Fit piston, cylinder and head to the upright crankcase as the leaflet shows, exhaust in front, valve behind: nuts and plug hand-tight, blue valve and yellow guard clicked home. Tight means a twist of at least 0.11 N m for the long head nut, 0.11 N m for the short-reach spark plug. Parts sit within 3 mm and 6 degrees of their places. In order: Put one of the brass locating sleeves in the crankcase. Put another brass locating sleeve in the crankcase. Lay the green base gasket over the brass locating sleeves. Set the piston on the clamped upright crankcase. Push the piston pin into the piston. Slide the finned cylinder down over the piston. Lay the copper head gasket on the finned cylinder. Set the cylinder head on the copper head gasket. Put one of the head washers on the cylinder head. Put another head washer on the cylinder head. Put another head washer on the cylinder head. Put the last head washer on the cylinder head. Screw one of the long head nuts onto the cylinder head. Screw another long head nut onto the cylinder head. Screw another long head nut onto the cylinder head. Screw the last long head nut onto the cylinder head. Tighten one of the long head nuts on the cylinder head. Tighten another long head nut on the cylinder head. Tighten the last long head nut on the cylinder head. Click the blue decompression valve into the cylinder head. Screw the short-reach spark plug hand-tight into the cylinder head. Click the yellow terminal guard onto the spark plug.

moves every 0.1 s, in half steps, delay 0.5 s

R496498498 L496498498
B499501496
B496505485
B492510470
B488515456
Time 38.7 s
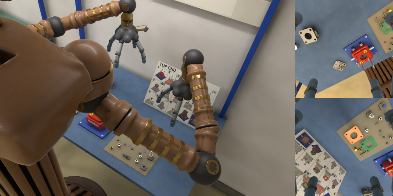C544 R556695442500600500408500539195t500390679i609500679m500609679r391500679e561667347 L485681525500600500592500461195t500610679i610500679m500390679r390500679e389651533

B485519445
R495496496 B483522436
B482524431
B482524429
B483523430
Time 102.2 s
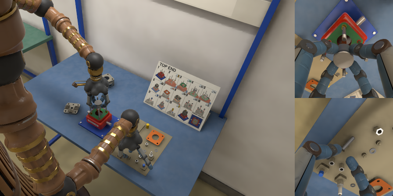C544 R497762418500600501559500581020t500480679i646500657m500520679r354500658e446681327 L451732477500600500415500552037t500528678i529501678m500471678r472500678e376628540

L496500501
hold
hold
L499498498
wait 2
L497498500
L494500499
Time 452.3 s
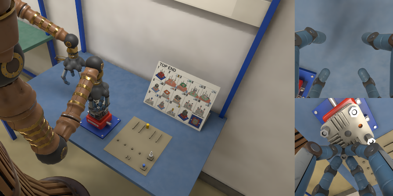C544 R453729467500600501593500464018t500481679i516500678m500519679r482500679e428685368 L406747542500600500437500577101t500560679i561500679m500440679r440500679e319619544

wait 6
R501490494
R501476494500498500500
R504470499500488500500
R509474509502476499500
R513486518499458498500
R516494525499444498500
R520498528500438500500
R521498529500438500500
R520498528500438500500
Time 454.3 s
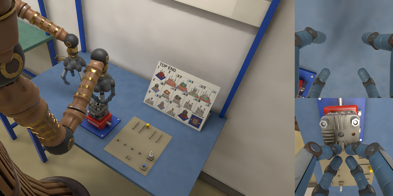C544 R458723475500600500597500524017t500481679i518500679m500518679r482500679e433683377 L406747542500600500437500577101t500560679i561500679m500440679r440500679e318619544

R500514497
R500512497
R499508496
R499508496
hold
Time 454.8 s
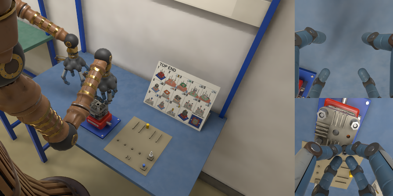C544 R461727479500600500586500551017t500481679i518500679m500518679r482500679e435682381 L406747542500600500437500577101t500560679i561500679m500440679r440500679e318619544

hold
hold
hold
hold
hold
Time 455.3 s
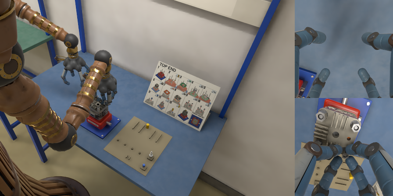C544 R461729479500600500586500551017t500482679i518500679m500519679r482500679e435682381 L405746542500600500437500577101t500560679i561500679m500440679r440500679e318619544

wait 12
Rt500504500i496500500m500495499r503500500
Rt500505500i495500500m500494499r505500500
Rt500505500
R502508496t500503499i493500497m500493497r505500498
Rt500510494i483501490m501483491r515500491
Rt500516490i474501484m501475485r524500485
Rr521500487
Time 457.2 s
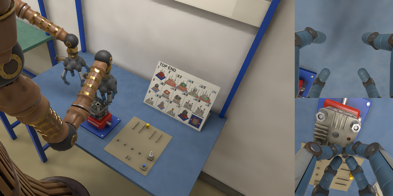C544 R461729479500600500586500551016t500482679i518500679m500518679r482500679e435682381 L406746542500600500437500577101t500560679i561500679m500440679r440500679e319619544

Rt500515491i476502485m501478485r521500486
R500502493500504500500
R501502494500518500500t500514491i477502485m502478485r521499486
R499504496500534500500m502478486r520498487
R499504496500546500500t500514491i477504485
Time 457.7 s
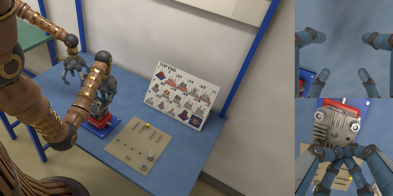C544 R461729479500600500586500551003t500488677i513499678m499511677r489500677e435682381 L406747542500600500437500577101t500560679i561500679m500440679r440500679e318619544

R499504496500550500500
R499504496500542500500i476506484r521496486
R501504494500532500500t500516490i475506484m500476484r522496486
R501504494500526500500t500517490i474507483m500475484r523495486
R499504496500524500500
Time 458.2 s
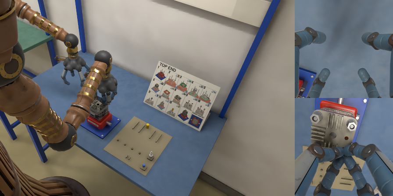C544 R461729479500600500592500539005t500487678i513497678m499512678r488501677e435682380 L406746542500600500437500577101t500560679i561500679m500440679r440500679e318619544

R499504496500520500500i473509482m500474483r523495485
R501504494500514500500
Ri474509483m500475484r522494485
hold
Ri474510483m499476484r522493486
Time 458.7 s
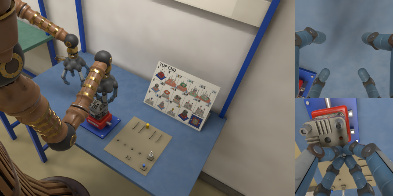C544 R461729479500600501600500505007t500486678i515496679m500513678r487501678e434682380 L406747542500600500437500577101t500560679i561500679m500440679r440500679e318619544

hold
Rt500516490i474511483
hold
R500498497500500500500
Ri474512483r522492486
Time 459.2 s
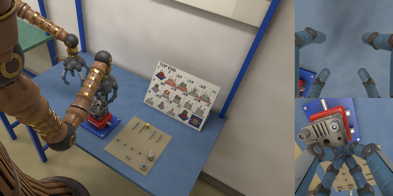C544 R461729479500600501600500495007t500486678i515496679m500513679r487501678e434682380 L406747542500600500437500577101t500560679i561500679m500440679r440500679e318619544

hold
hold
R500498497500500500500i474513483
hold
hold
hold
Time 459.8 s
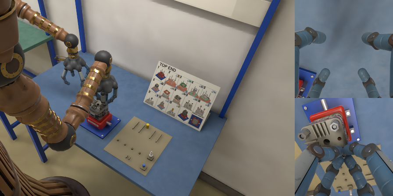C544 R461729479500600501600500495008t500486678i515496679m500513679r487500678e434682380 L406747542500600500437500577101t500560679i561500679m500440679r440500679e318619544

Rt500514492i477511486m500479487r519493488
Rt500506497i490504495m500491495r508497496
Rt500499500i501500500m500501500r499500500
hold
Rt500499499i501501499m500501499r499500499
Rt500498499i502501499m500502499r498500499
hold
Ri501501500
hold
Ri500501500m500501500
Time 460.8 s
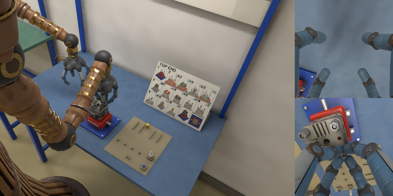C544 R461729479500600500600500495012t500484679i517496680m500515679r485501679e434682381 L406747542500600500437500577101t500560679i561500679m500440679r440500679e318619544

Ri500502500m500501501r499500501
Rt500500501i500502500
Ri500502500
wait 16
R499488496500502500500
R498478494500500500500
R487474492500490500500
R473476490500478500500
R451486486500462500500
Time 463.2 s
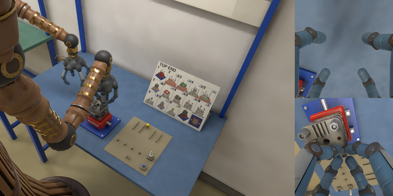C544 R461729479500600500600500495016t500482679i519499679m500518679r483501678e434682381 L406747542500600500437500577101t500560679i561500679m500440679r440500679e318619544

R434496484500448500500
R429500480500442500500
R433502479500444500500
R451508486500458500500
R471514491500476500500
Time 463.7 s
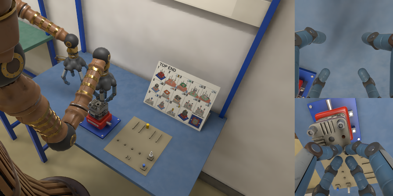C544 R458724478500600500600500503016t500482679i519499679m500518679r483501679e433683380 L406747542500600500437500577101t500560679i561500679m500440679r440500679e318619544

R486518495500490500500
R498518497
R500514497
R500512497
R500508497
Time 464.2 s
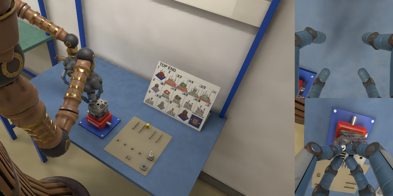C544 R441724474501600501587499549016t500482679i519499679m500518679r483501679e429684374 L405746542500600500437500577101t500560679i561500679m500440679r440500679e318619544

R500508497
R499508498r499499501
hold
hold
hold
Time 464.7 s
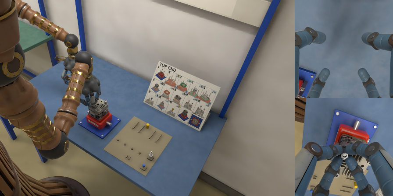C544 R440729474501600500585499553016t500482679i519499679m500518679r482501678e428684373 L406747542500600500437500577101t500560679i561500679m500440679r440500679e319619544

hold
hold
hold
hold
hold
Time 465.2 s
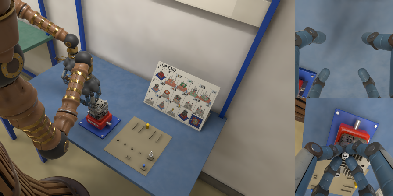C544 R440729474501600500585499553016t500482679i520499679m500518679r481500678e429684373 L406747542500600500437500577101t500560679i561500679m500440679r440500679e319619544

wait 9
Rt500505500i495501500m500495500r504500501
Ri494501500
Ri494500499r505500500
Rt500506497i491500495m500492496r507500496
Rt500512493i482500490m501482490r516500491
Rt500514492i480500488m501479487r519500489
Ri484501491m501482489r516500491
Rm501483490
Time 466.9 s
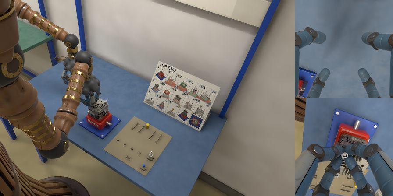C544 R440728474501600500585499553011t500485680i517500680m499516680r484500679e429684374 L406746542500600500437500577101t500560679i561500679m500440679r440500679e319619544

R499500496500504500500t500510495i486502492m501485491r513498493
R499500496500518500500t500509495i487503493m502486492r511497494
R499500496500532500500t500507496i489503494m502487493r509496495
R500500497498544501500t500506497i491503495m501489494r508497496
R500500497500550500500t500505498i492503496m500491495r505497497
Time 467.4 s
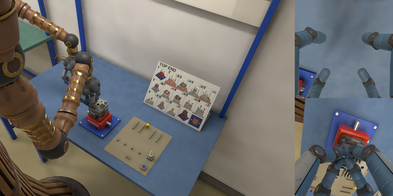C544 R440730474500600501585499553002t500490677i511498677m499511678r489502677e428685373 L406747542500600500437500577101t500560679i561500679m500440679r440500679e318619544

R499502496500542500500t500504498i494504497m500493497r504497498
R499502496501530502500t500503498i495505497m499494497r502497498
R500502497501526502500t500503498i496505498m498495498r502498499
R502504499500522500500t500501500i497504499m498495498r500500501
R502504499500518500500t500503498i494504497m498492496r502500499
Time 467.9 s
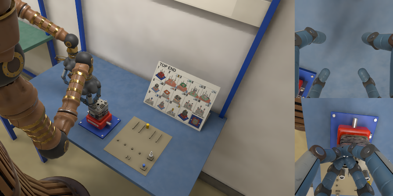C544 R440730474500600500596500528003t500489678i512496678m501512678r489503677e428684373 L406747542500600500437500577101t500560679i561500679m500440679r440500679e318619544

R502506499500514500500t500504498i493504497r504500498
Rt500503499i494503497m499494497r502500499
Rt500503499m499494497
Rt500504498i493501496m499493496r503501498
Rt500503498i494501497m498494497r502501499
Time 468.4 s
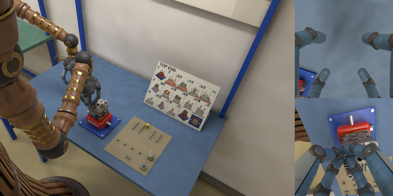C544 R439729474500600500600500503007t500488679i514496679m502514680r488500678e428684374 L405746542500600500437500577101t500560679i561500679m500440679r440500679e319619544

Rt500502499i496500498m498496498r501501500
Rt500503499i495500498
Rt500501499i497500498m499497498
Rt500500499i499499500m500499500r500500499
Rt500498500i501499500m500501500r498500500
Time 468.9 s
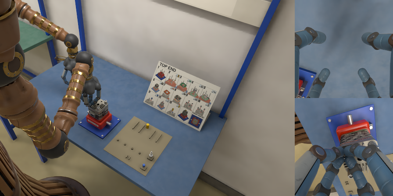C544 R440729474500600500600500497005t500488679i514500679m502513678r489499677e428684374 L406747542500600500437500577101t500560679i561500679m500440679r440500679e319619544

R500506497t500496500i503499500m500503500r496500500
Rt500496500i502499499m499503499r495500500
Rm499503500r497500501
hold
hold
Rm499503501
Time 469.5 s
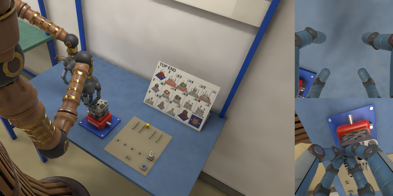C544 R440729474500600500600500497009t500486679i517501680m502515679r487499678e428684374 L406746542500600500437500577101t500560679i561500679m500440679r440500679e319619544

Rr499500500
hold
hold
hold
hold
hold
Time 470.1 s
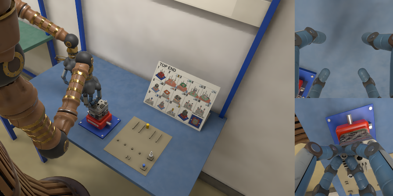C544 R440729474500600500600500496015t500482679i517499678m501516678r483499679e428684373 L406747542500600500437500577101t500560679i561500679m500440679r440500679e319619544

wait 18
R499504496
R498502494
hold
R498502497501500502500t500503500i498501501m499499501r503501500
Rt500505500i496500500m499497501r505501500
Rt500505500i495500500r505500500
Ri495500500m499496501r504500500
Rt500505497i493500496m500495497r506500496
Rt500512493i483500490m500484491r517500490
R500504497500502500500t500517490i476500484m500477485r523500485
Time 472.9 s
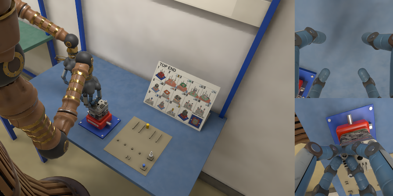C544 R440729474500600500600500497015t500482679i518500679m501517678r482500679e428684373 L406747542500600500437500577101t500560679i561500679m500440679r440500679e319619544

R500500497500518500500t500514493i480500488m500481489r519500489
R500500497500536500500t500516491i476499485m499477486r523501486
R500500497500546500500t500517489i474499483m498475484r524501484
R502502499500550500500t500516490i475500485m497477485r522500486
R502502499500546500500t500515491i477502486m495479487r519499488
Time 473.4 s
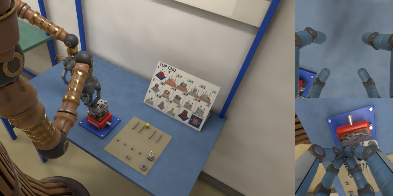C544 R439729474500600500600500496007t500488678i514500679m500514679r488500678e428685373 L406747542500600500437500577101t500560679i561500679m500440679r440500679e318619544

R502500499500538500500t500513493i479503488m498482489r515498491
R503500500500528500500t500512493i479504488m500483490r514496492
R503500500502520499500i480506488m500484490r513495492
Rt500512493i481507489m499485491r512494493
R504502499500504500500t500511494i482508490m499486492r511493494
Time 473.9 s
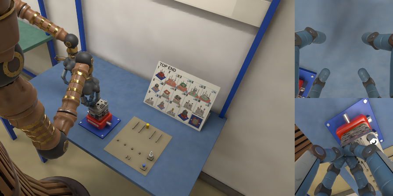C544 R439729474499600500595501470006t500488678i514498679m503514678r490501677e428684373 L405746542500600500437500577101t500560679i561500679m500440679r440500679e319619544

Ri483508490m499486492r510492494
Rt500509495i486503492m501488493r511498493
R500498497t500509495i487503493m502488494
Rr512498493
R500500497
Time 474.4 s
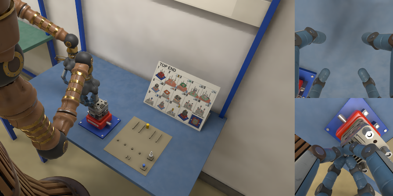C544 R439729474499600500583501445007t500488679i515497679m501514679r490503678e428685373 L406746542500600500437500577101t500560679i561500679m500440679r440500679e319619544

Rm501487492r512497493
Rt500507496i488503494m501490494r509497495
Rt500503499i495501498m501496498r504499498
Rt500499500i501500500m500501500r499500500
Rt500499500i501500500m500501500r499500500
Rt500497500i503500500m500503500r497500500
Rt500496500i504501500m500503500r497500500
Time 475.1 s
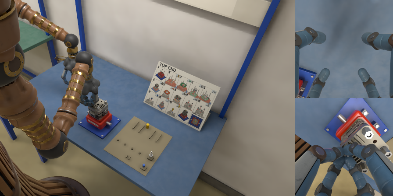C544 R439729474499600500583501444005t500488679i514497679m500513678r490503677e428684373 L406747542500600500437500577101t500560679i561500679m500440679r440500679e319619544

Rt500497499i502502499m500502500r497499500
Rr497499500
Ri501502500r497498501
hold
Rm501502501
hold
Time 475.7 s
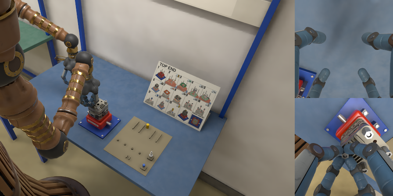C544 R439729474499600500583501444013t500483679i517497679m499516678r486503678e428684373 L406747542500600500437500577101t500560679i561500679m500440679r440500679e319619544

Ri500501500
hold
hold
Rr499499500
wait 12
R500486497500496500500
R502476496500488500500
R503478498502478499500
R500488497502470499500
R500492497500466500500
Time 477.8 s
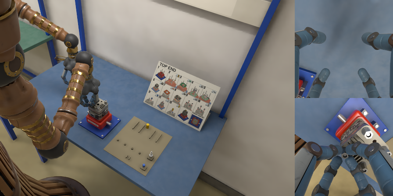C544 R439729474499600500583501444015t500482679i518500679m500517678r482500679e428684373 L406747542500600500437500577101t500560679i561500679m500440679r440500679e318619544

R500492497500464500500
R500494497500464500500
R500494497500464500500
R500492497500464500500
R500492497500464500500
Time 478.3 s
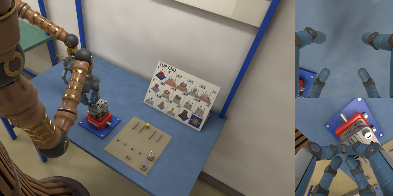C544 R440725474500600501592500461017t500482679i518500679m500518679r482500679e428684374 L406747542500600500437500577101t500560679i561500679m500440679r440500679e318619544

R500494497500464500500
R500494497500466500500
R499492498500466500500
R499494498500466500500
R500496497500474500500
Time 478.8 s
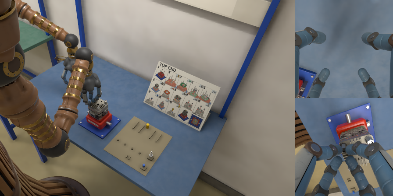C544 R440724474500600500600500492017t500482679i518500679m500518679r482500679e429684375 L406747542500600500437500577101t500560679i561500679m500440679r440500679e318619544

R500496497500482500500
R500496497
R500498497502498499500
hold
R499498496500500500500
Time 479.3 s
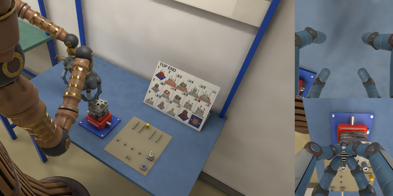C544 R440722475500600500597500525017t500482679i518500679m500518679r482500679e429684376 L406747542500600500437500577101t500560679i561500679m500440679r440500679e318619544

hold
R500500497t500499500i501500500r499500501
Rt500487505i516500506m500513505r483500506
Rt500457510i557500509m500543509r447500510
Rt500436506i596500497m500569505r402500495
Rt500430496i605500476m500571497r395500477
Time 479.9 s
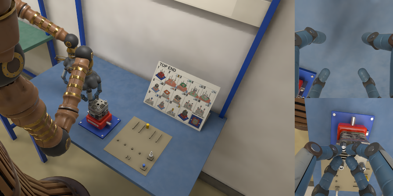C544 R440721475500600500594500533017t500482679i518500679m500518679r482500679e429684375 L406747542500600500437500577101t500560679i561500679m500440679r440500679e318619544

Rt500449491i568500476m500555491r423500470
Rt500470492
Ri513500490r486500489
Ri511500491r495500495
hold
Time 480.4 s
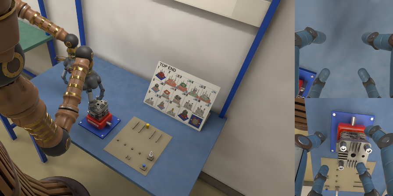C544 R440722475500600500594500533119t500430688i588500687m500568688r412500687e430684376 L406747542500600500437500577101t500560679i561500679m500440679r440500679e318619544

Rt500508500m500497500
Rt500515500m500492500
Rm500489500
Rt500509500m500489500
Rt500505500m500490499
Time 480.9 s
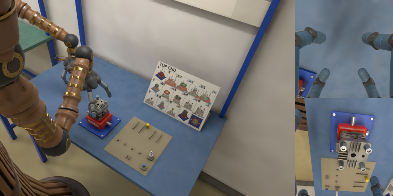C544 R440722475500600500594500533195t500389679i643500660m500610679r356500660e430684376 L406747542500600500437500577101t500560679i561500679m500440679r440500679e318619544

Rt500504500m500490499
Rt500505500m500489500
Rt500506500m500488500
Rt500507500m500488500
Rt500508500m500488500
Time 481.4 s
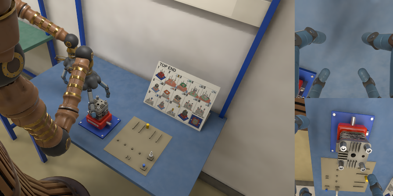C544 R440722475500600500594500533172t500405679i646500658m500597679r359500662e430684376 L406747542500600500437500577101t500560679i561500679m500440679r440500679e318619544

Rt500508500m500488500
Rt500508500m500488500
Rt500508500m500488500
Rt500508500m500488500
Rt500508500m500488500
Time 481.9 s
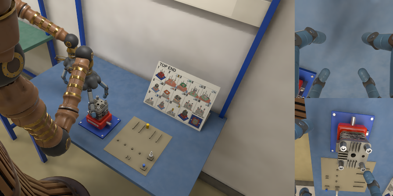C544 R440722475500600500594500533146t500414679i646500658m500579679r359500662e430684376 L406747542500600500437500577101t500560679i561500679m500440679r440500679e318619544

Rt500509500m500488500
Rt500511500m500488500
Rt500512500m500488500
Rt500512500m500488500
Rt500512500m500488500
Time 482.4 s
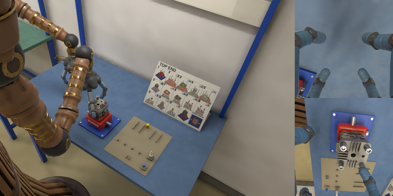C544 R440722475500600500594500533118t500425679i646500658m500563679r359500662e430684376 L406747542500600500437500577101t500560679i561500679m500440679r440500679e318619544

Rt500513500m500488500
Rt500513500m500487500
Rt500513500m500487500
Rt500513500m500487500
Rt500513500m500487500
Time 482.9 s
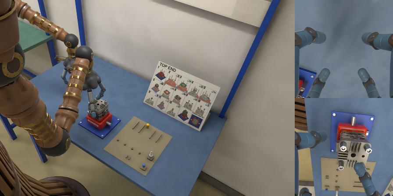C544 R440722475500600500594500533080t500444679i646500658m500544679r359500662e430684376 L406747542500600500437500577101t500560679i561500679m500440679r440500679e318619544

Rt500513499m500493499
Rt500513499m500495499
Rt500505500m500497499
Rt500503498i498500502m500490496r496500497
Rt500501500i500500499m500499500r495500495
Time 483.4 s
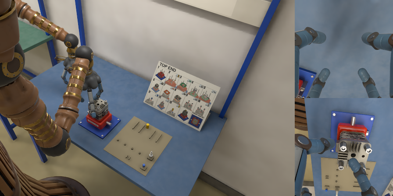C544 R440722475500600500594500533045t500462679i646500658m500527680r359500662e430684376 L406747542500600500437500577101t500560679i561500679m500440679r440500679e318619544

Rt500504501
Rt500502501r497500497
Rt500501500i503500497m499500500
Rt500502500i503500497m500501501
R500502497i503500497m500501500
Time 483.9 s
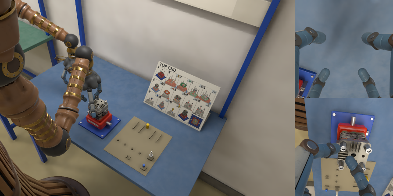C544 R440722475500600500594500533018t500477678i645500658m500515677r358500661e430684376 L406747542500600500437500577101t500560679i561500679m500440679r440500679e318619544

R500516497
R499532496i503500497
R499534496i503500498
R498526497
R499514498i505500496
Ri505500495
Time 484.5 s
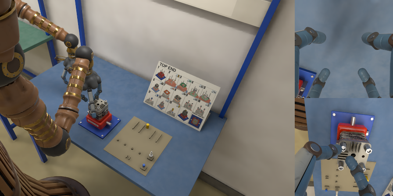C544 R440722475500600500594500533017t500481679i640500663m500518679r354500657e429684376 L406747542500600500437500577101t500560679i561500679m500440679r440500679e318619544

R500500497i504500496
Rt500503500m501500502
Rt500505500m500498502
Rt500505500m500497501
Rt500504498m501497499
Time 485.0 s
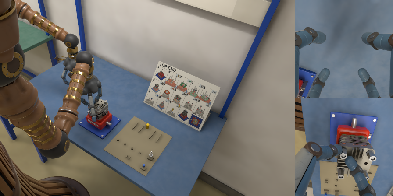C544 R440729475500600500594500533015t500482679i643500661m500517677r354500657e429684374 L406746542500600500437500577101t500560679i561500679m500440679r440500679e318619544

Rt500512494i502500498m501486492r505500504
Rt500518489i498500502m501477485r508500506
Rt500518490i494500505m500477486r508500506
Rt500517490i493500505m500478486r508500506
R500498497500502500500i493500505r508500506
